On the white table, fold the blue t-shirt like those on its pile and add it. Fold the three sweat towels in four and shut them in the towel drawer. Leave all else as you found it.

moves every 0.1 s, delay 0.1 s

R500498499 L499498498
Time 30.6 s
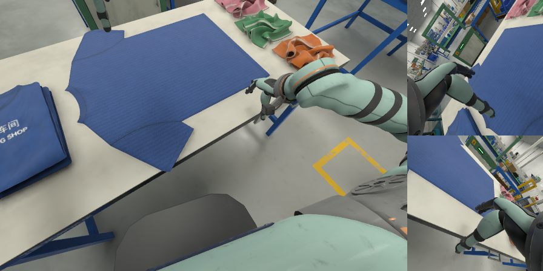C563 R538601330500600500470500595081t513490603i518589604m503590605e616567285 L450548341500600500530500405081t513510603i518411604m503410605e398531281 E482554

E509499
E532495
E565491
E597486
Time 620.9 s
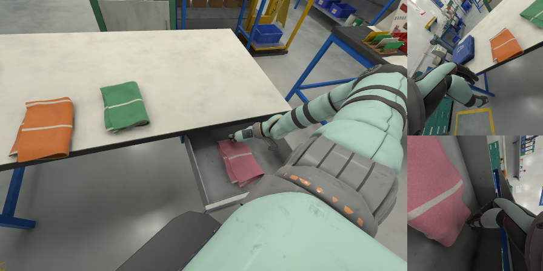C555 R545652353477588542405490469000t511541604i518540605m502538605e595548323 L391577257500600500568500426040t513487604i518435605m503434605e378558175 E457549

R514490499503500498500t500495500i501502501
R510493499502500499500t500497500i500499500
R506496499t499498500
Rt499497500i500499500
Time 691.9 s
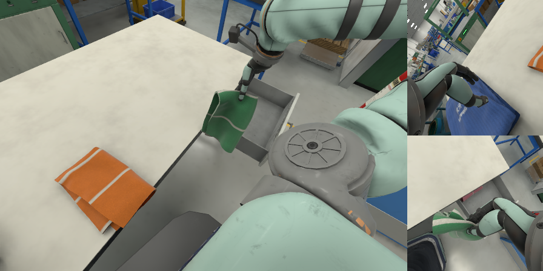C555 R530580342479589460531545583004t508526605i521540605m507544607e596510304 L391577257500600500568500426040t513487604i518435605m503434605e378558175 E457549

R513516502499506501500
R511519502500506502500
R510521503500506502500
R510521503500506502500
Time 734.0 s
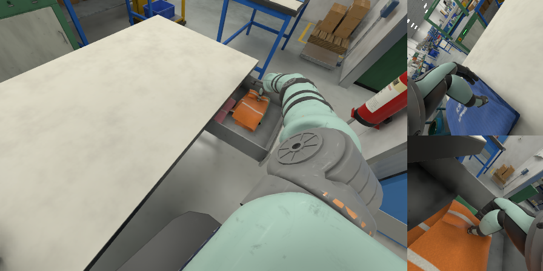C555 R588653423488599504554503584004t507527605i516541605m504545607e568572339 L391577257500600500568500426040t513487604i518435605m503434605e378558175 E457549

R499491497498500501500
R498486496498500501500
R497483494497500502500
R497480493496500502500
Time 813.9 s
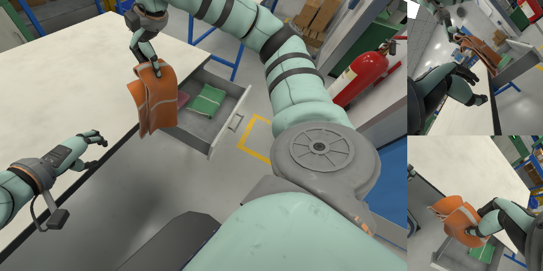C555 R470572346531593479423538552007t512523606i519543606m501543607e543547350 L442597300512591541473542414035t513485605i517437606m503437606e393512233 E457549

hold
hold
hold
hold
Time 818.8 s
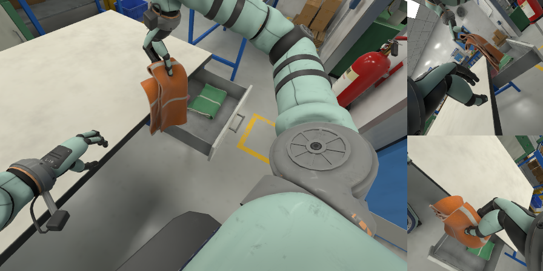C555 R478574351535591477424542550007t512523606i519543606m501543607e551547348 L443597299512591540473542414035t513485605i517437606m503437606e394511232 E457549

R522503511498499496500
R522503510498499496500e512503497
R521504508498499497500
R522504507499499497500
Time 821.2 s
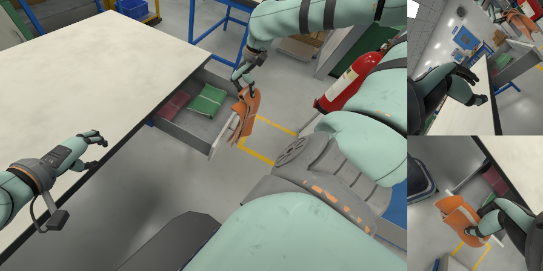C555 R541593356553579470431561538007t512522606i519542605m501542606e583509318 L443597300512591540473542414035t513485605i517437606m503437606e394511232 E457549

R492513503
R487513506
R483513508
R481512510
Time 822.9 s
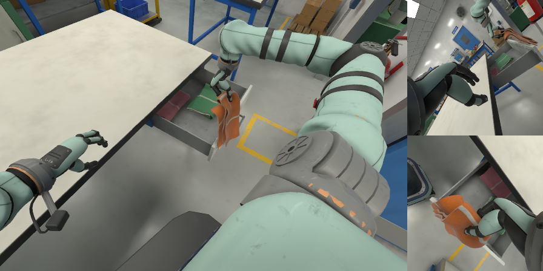C555 R527606364554579470431562538007t512522606i519542605m501542606e583545334 L443597299512591540473542414035t513485605i517437606m503437606e394511232 E457549

R493507503
R491510504
R489512504
R489513505
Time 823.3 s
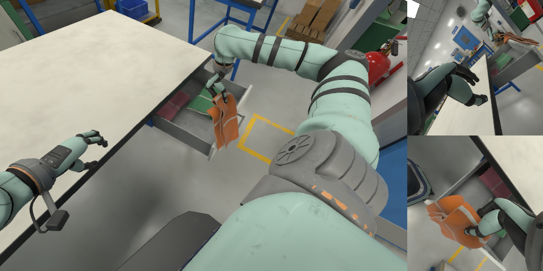C555 R523611366554579469431562538007t512522606i519542605m501542606e580551336 L443597299512591540473542414035t513485605i517437606m503437606e394511232 E457549

R489514505
R488514505
R488514505
R488514505
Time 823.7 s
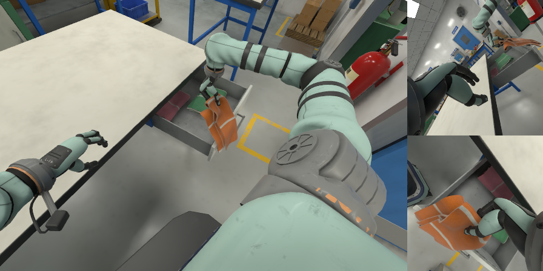C555 R518618369554578469431562538007t512522606i519542605m501542606e575559338 L443597299512591540473542414035t513485605i517437606m503437606e394511232 E457549

R489515505
R489514505
R489515505
R489515505
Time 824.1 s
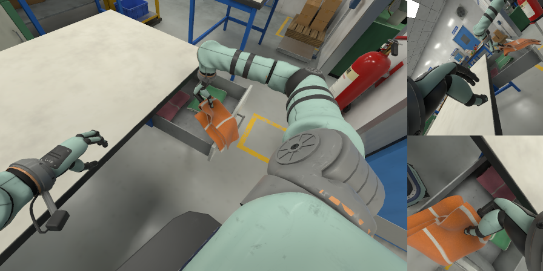C555 R512626372554578469431562538007t512522606i519542605m501542606e567568340 L443597299512591540473542414035t513485605i517437606m503437606e394511232 E457549

R489514504
R489515504
R489515504
R489515504
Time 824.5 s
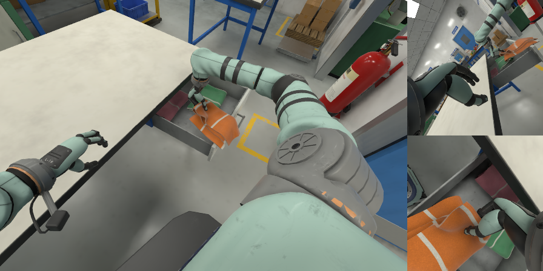C555 R508633374554578469431562538007t512522606i519542605m501542606e562572341 L443597299512591540473542414035t513485605i517437606m503437606e394511232 E457549

R491514504
R492512504
R494509502
R496506501
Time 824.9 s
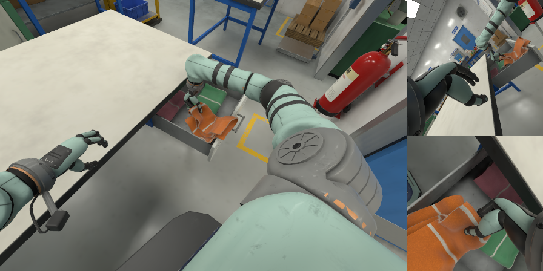C555 R504640377554578469431562538007t512522606i519542605m501542606e556577341 L443597299512591540473542414035t513485605i517437606m503437606e394511232 E457549

hold
R499499499
hold
hold
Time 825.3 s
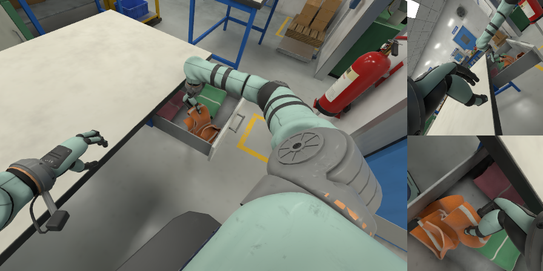C555 R503641377554579470431562538007t512522606i519542605m501542606e554578340 L443597299512591540473542414035t513485605i517437606m503437606e394511232 E457549

hold
hold
hold
hold
R498499500
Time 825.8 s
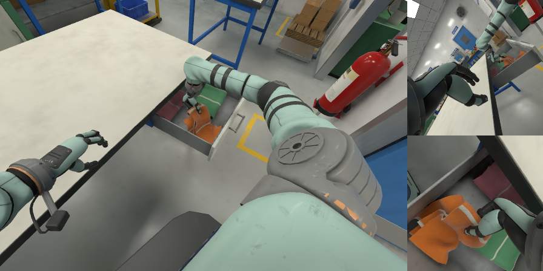C555 R503641377554579470431562538007t512522606i519542605m501542606e554578340 L443597299512591540473542414035t513485605i517437606m503437606e394511232 E457549

R496501501
R493502502
R491504503501500501500
R490506504
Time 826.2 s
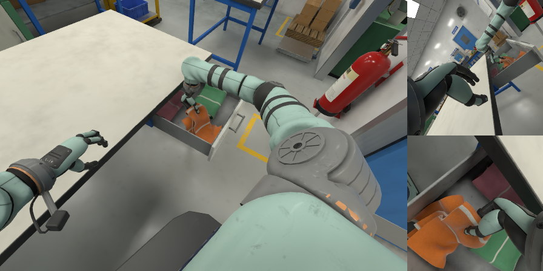C555 R500643379553579470431561538007t512522606i519542605m501542606e551580341 L443597299512591540473542414035t513485605i517437606m503437606e394511232 E457549

R490507504501500501500
R490507504502500502500
R491508504502500503500
R492508503502500503500
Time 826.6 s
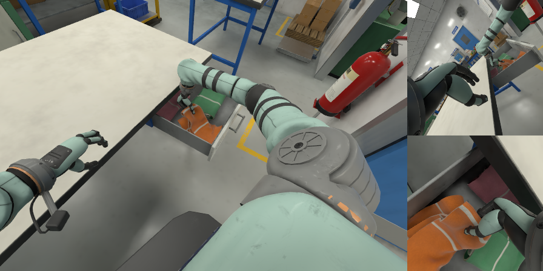C555 R496647381551581471430559539007t512522606i519542605m501542606e547582340 L443597299512591540473542414035t513485605i517437606m503437606e394511232 E457549

R493507502502500503500
R494505502502500503500
R496503501
hold
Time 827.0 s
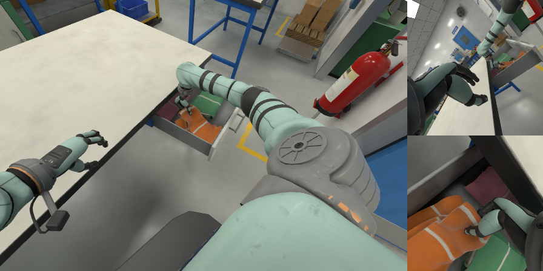C555 R493651383548583473427555541007t512523606i519542605m501542607e544584339 L443597299512591540473542414035t513485605i517437606m503437606e394511232 E457549

hold
R500498499
hold
R500498499501499501500
R499500498501498502500
R497502497502497503500
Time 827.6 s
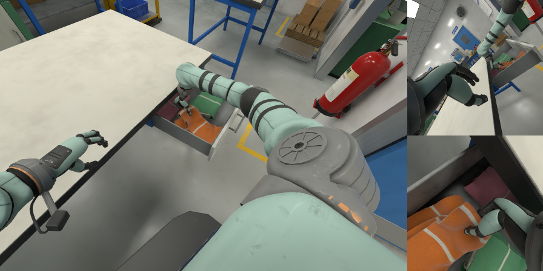C555 R493651383548584474426554540007t512523606i519542606m501542607e543584339 L443597299512591540473542414035t513485605i517437606m503437606e394511232 E457549

R497503497502496504500
R497503497502495504500
R496503497502495504500
R497503496502496504500
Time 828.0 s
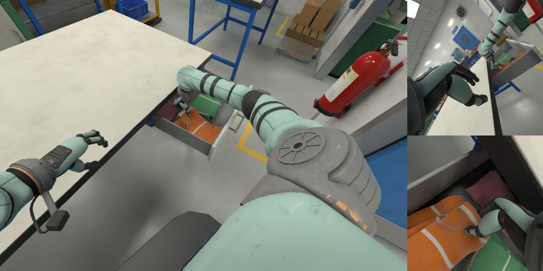C555 R491653382545587479421549537007t513523606i519542606m501542607e545586338 L443597299512591540473542414035t513485605i517437606m503437606e394511232 E457549

hold
hold
R500498499500500501500
hold
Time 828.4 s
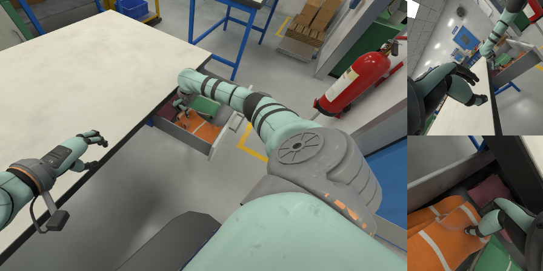C555 R490655382542589482418546535007t513523606i519542606m501542607e546587338 L443597299512591540473542414035t513485605i517437606m503437606e394511232 E457549

hold
R500499499501500501500t502527491i497485494
R499499499502500503500t501516496i499497499m502500499
R499499499502500505500t500493500i500521502m501520501
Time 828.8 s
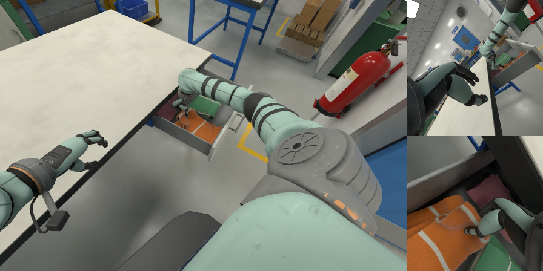C555 R490655382541589482418545535007t513523606i519543606m501542607e546587337 L443597299512591540473542414035t513485605i517437606m503437606e394511232 E457549

R499499499502500505500t500477499i500533501m500534500
R499498499502500504500t500473498i500534499m501534498
R498498499502500504500t500478498i498526496m502521497
R498499500502500504500t500490498i499514496m502510497
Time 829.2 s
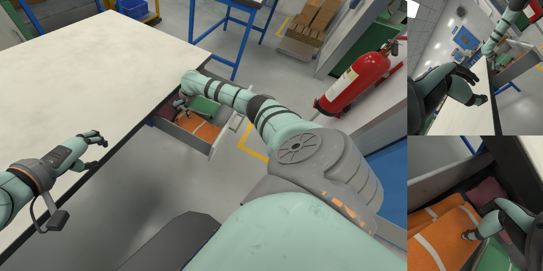C555 R490655382535593485415538537050t513507606i519567609m502571608e549588337 L443597299512591540473542414035t513485605i517437606m503437606e394511232 E457549

R499499500502500505500t500498499i499506497m501503499
R499499499502500505500i500502499
R499498499502500504500
R500498499502500504500
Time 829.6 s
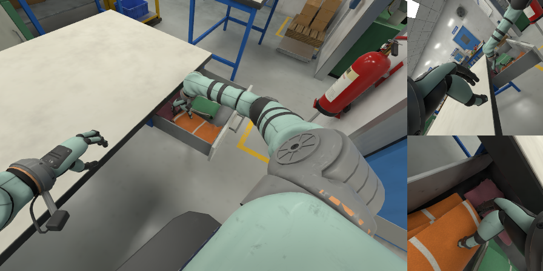C555 R489656383528595488413531538070t513498604i518581605m503581605e552589335 L443597299512591540473542414035t513485605i517437606m503437606e394511232 E457549

R500498499502500504500
R499498499502500504500
R499498500502500505500
R500498500502500505500
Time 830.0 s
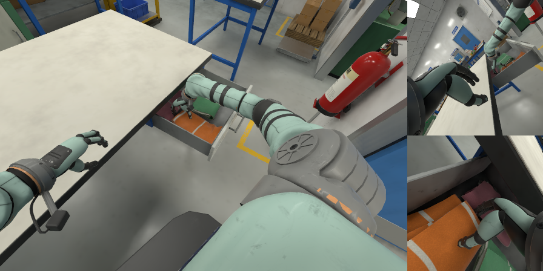C555 R488656383522597490411524538070t513498604i518581605m503581605e554590334 L443597299512591540473542414035t513485605i517437606m503437606e394511232 E457549

R499498499502500504500
R499498499502500504500
R499498499502500505500
R500498499502500504500
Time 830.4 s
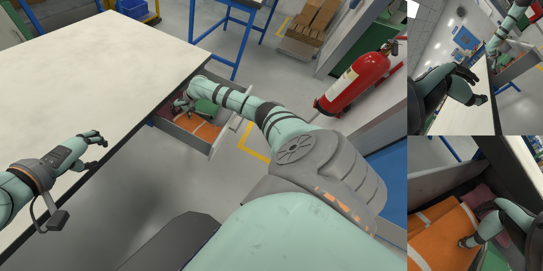C555 R487656383515599493409517539070t513498604i518581605m503581605e557591333 L443597299512591540473542414035t513485605i517437606m503437606e394511232 E457549

R500498499502500504500
R499498500502500505500
R499498499502500504500
hold
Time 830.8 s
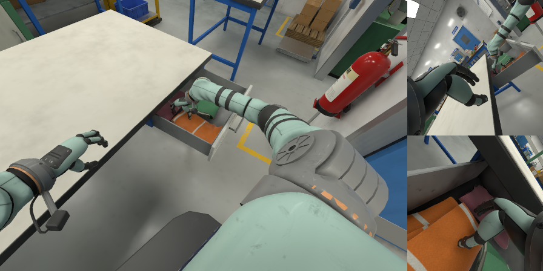C555 R487656384508600496408509539070t513498604i518581605m503581605e559592332 L443597299512591540473542414035t513485605i517437606m503437606e394511232 E457549

R500498499501500501500
hold
hold
R502495498
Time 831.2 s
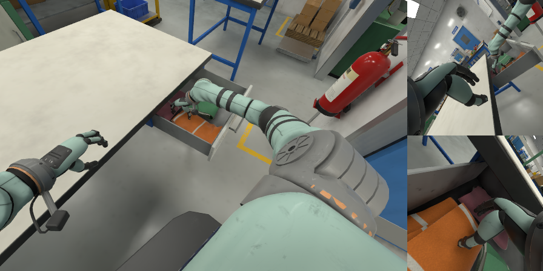C555 R487656384506600497408507539070t513498604i518581605m503581605e560593331 L443597299512591540473542414035t513485605i517437606m503437606e394511232 E457549

R505493497500501501500
R508492496501502502500
R509492494501503503500
R512494492501504502500
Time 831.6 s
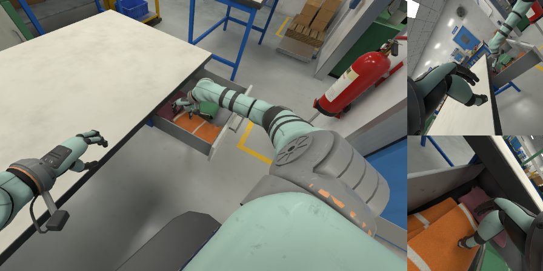C555 R489654383505600498409505541070t513498604i518581605m503581605e563592330 L443597299512591540473542414035t513485605i517437606m503437606e394511232 E457549

R515497491501504502500
R516499491501504502500
R516500492501503501500
R511501493501502501500
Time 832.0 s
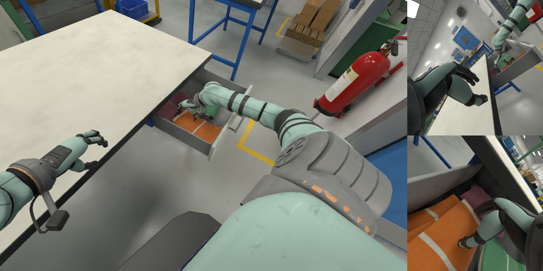C555 R495653380502600499411502546070t513498604i518581605m503581605e571591327 L443597299512591540473542414035t513485605i517437606m503437606e394511232 E457549

R506504495500502501500
R504508497
R503511498
R501511498
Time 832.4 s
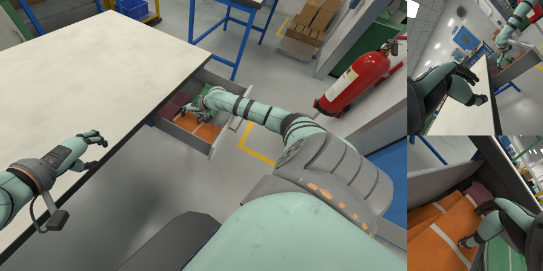C555 R498656378500600500413500549070t513498604i518581605m503581605e574592325 L443597299512591540473542414035t513485605i517437606m503437606e394511232 E457549

R500508498
R500503499
Rt500500501
hold
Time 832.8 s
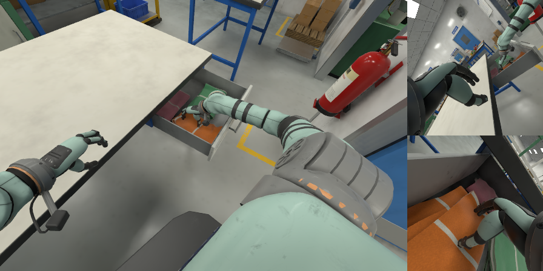C555 R499660378500600500413500549070t513498604i518581605m503581605e573593324 L443597299512591541473542414035t513485605i517437606m503437606e394511232 E457549

hold
R500501499502500503500
R500502499503500505500
R501502498502500504500t499500500
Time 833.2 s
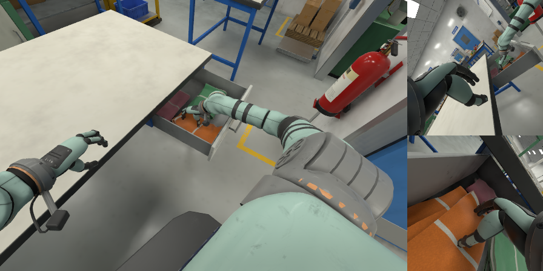C555 R498660378497600502413497549070t513498605i518581605m503580605e574594323 L443597300512591540473542414035t513485605i517437606m503437606e394511232 E457549

R500501499m500501500
hold
hold
R499501500501499500500
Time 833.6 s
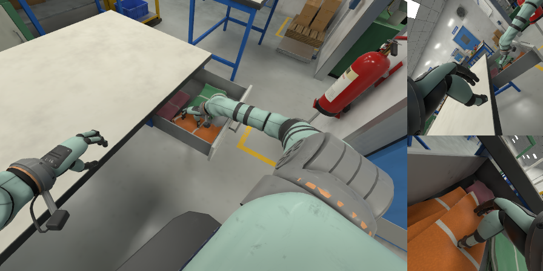C555 R498660378495600502413494549071t513497605i518580605m503580605e574595323 L443597300512591541473542414035t513485605i517437606m503437606e394511232 E457549

R498501502501498500500
R497501502500498500500
R496501502500497500500t499502499
R497501502m500502500
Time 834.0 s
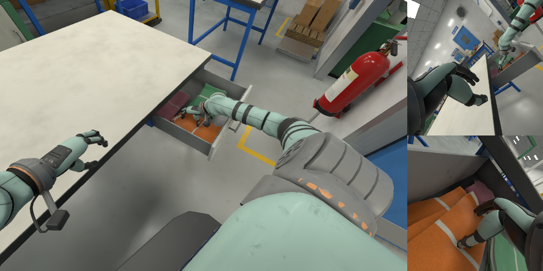C555 R497660379495600503412495547071t513496605i518580605m503580605e573594323 L443597300512591541473542414035t513485605i517437606m503437606e394511232 E457549

R497500502500498501500
R496500503500497501500i500501500
R496501503
R497500502501498500500t500502501
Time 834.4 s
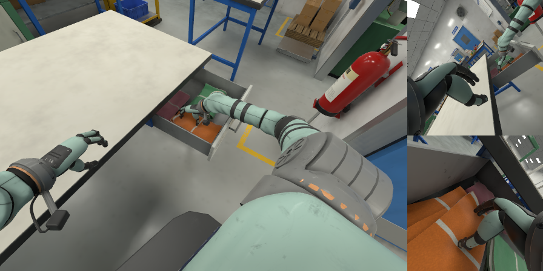C555 R496660381495600502410494543071t512497604i518581605m503581605e571594325 L443597300512591541473542414035t513485605i517437606m503437606e394511232 E457549

R497500502501497500500
Ri501501500
hold
hold
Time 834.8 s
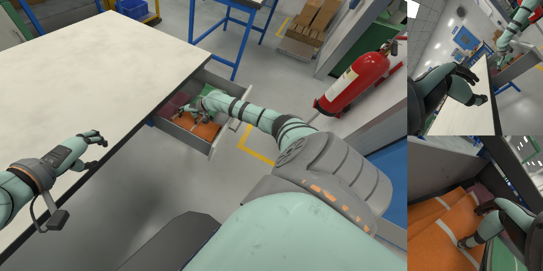C555 R495660382495600502409495541072t513497604i518581605m503581605e569594326 L443597300512591541473542414035t513485605i517437606m503437606e394511232 E457549

R500494499t499503501m500501501
R501487498500500501500
R503480497
R504472496501501502500i499500500
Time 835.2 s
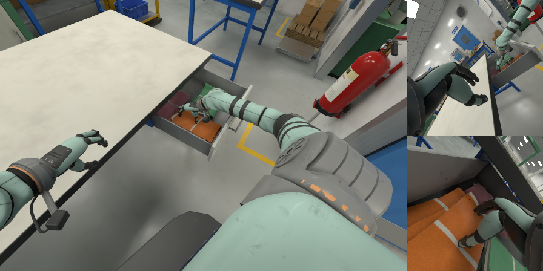C555 R495658381495600502409494541071t512499605i518582605m504582606e571593326 L443597299512591540473542414035t513485605i517437606m503437606e394511232 E457549

R506466495502502503500t501504500i499497500m500499499
R509464493502504503500t501498499i499499500m500500499e520485496
R511465492501504503500t501500500i500498501e521485494
R513467491501504504500t500496500i500501500m500499500
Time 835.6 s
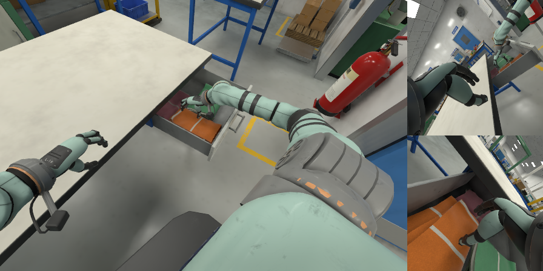C555 R498645380491600505411490544067t513502605i518580605m504582605e579586325 L443597299512591541473542414035t513485605i517437606m503437606e394511232 E457549

R516470490503505505500t500498500m500499500
R519473488504505506500
R522477486504505508500
R525479485504505508500
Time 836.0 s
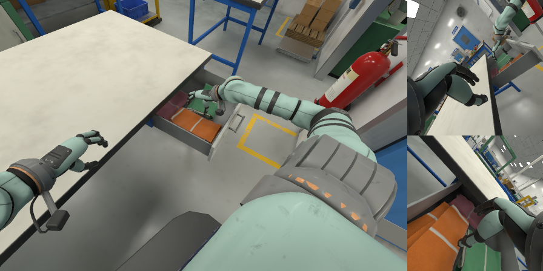C555 R505632376485598510415482550070t513498605i518581606m504581605e591579320 L443597299513591540473542414035t513485605i517437606m503437606e394511232 E457549

R526482484505504507500
R525486485505504507500
R521490488503503505500
R515494491502502504500
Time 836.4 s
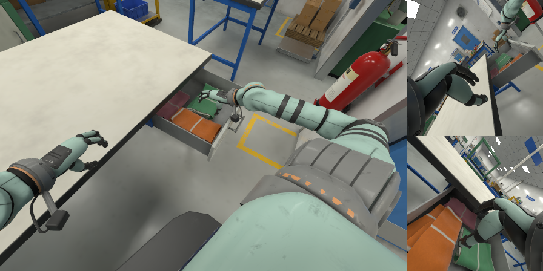C555 R515624370474595518422468554070t513498605i518581605m504581605e603575307 L443597300512591541473542414035t513485605i517437606m503437606e394511232 E457549

R508497495
hold
hold
hold
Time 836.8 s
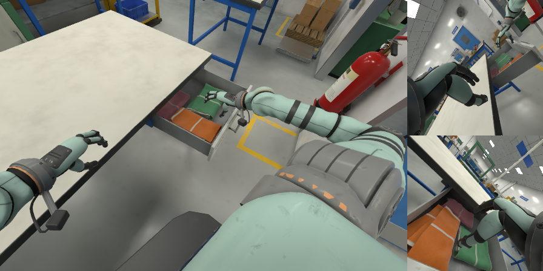C555 R519622368471594520424465554070t513498605i518581605m504581605e606573302 L443597300512591540473542414035t513485605i517437606m503437606e394511232 E457549

hold
Rt501509500i500499501m500507500
Rt502518501
Rt501516502i500500501
Rt501515501i500503500m500504500
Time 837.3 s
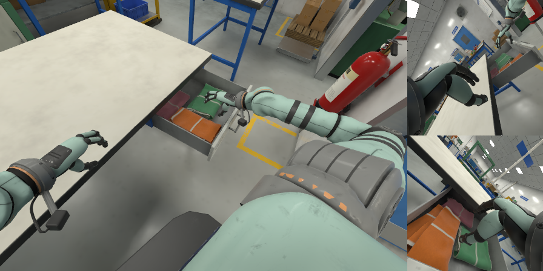C555 R519622368471594520424465554063t514509605i518580606m504587605e606573302 L443597300512591540473542414035t513485605i517437606m503437606e394511232 E457549

Rt501514500i500505499
Rt502516499i500507498
Rt502515498
hold
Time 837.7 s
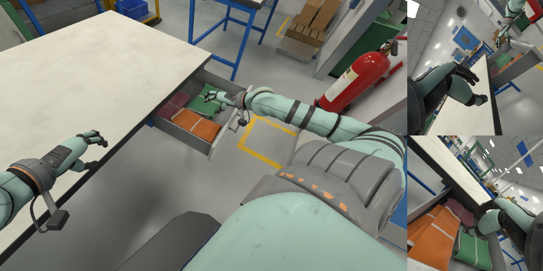C555 R519622368471594520424465554050t516526606i518586605m503590605e606573302 L443597300512591540473542414035t513485605i517437606m503437606e394511232 E457549

hold
R499498499500498499500e499496505
R498498499500495498500e498485513
R497498500499491497500i500501500e497471521
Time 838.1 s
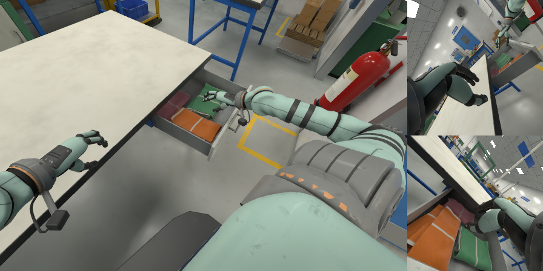C555 R519622368471594520422465553044t517533604i518588605m503590605e606573303 L443597300512591540473542414035t513485605i517437606m503437606e394511232 E457549

R497499501499489496500
R497499502499487495500
R496499501499485495500
R495500500499485495500
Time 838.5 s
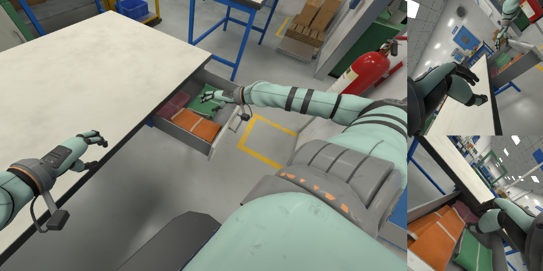C555 R518623369475596513412472538044t517533604i518589604m503590605e603562312 L443598300512591541473542414035t513485605i517437606m503437606e394512232 E457549

R495500500498485495500
R495500501498485495500
R494501501499485494500
R494501500499485494500
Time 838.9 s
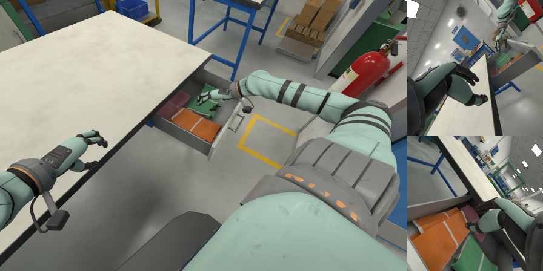C555 R515624369480598506403480517044t517533604i518589604m503590605e599567316 L443598300512591540473542414035t513485605i517437606m503437606e394511232 E457549

R495501500498485495500
R495501501499485495500
R495501501499485495500
R495502500500485495500
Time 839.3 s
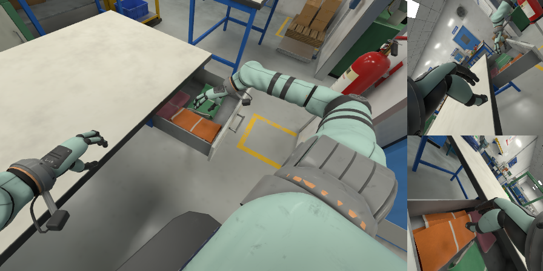C555 R513626370488599500401488494044t517533604i518589604m504590605e593569322 L443598300512591540473542414035t513485605i517437606m503437606e394511232 E457549

R495503499502485495500
R495504499502485496500
R494505499502485496500
R494505499502485495500
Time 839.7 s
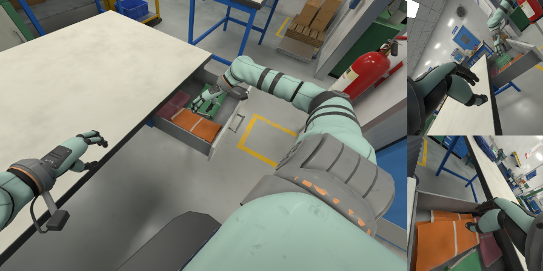C555 R511628370495600500405495470044t517533604i518589604m503590605e586572328 L443598299512591540473542414035t513485605i517437606m503437606e394511232 E457549

R495506499502485495500
R495507500503485496500
R494508499503485496500
R494509498502484496500
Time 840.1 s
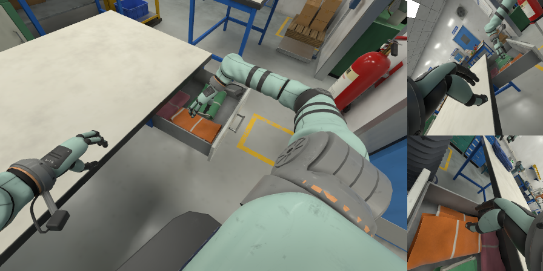C555 R509632370501600503414502448044t517533604i518589604m503590605e578575332 L443598299512591540473542414035t513485605i517437606m503437606e394511232 E457549

R494510499502485496500
R495511499503485496500
R494513498503485496500
R494518497503487496500
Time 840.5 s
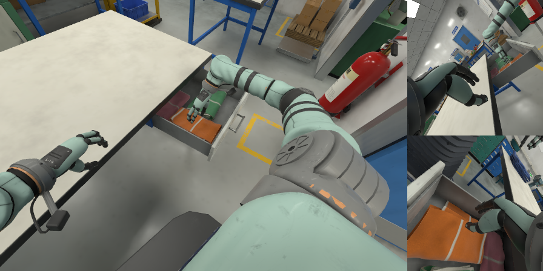C555 R507638370506600507430509430044t517533604i518589604m503590605e570578335 L443598299512591540473542414035t513485605i517437606m503437606e394511232 E457549

R494522497503489497500
R494525497503490498500
R495526497503491498500
R496521497503493498500
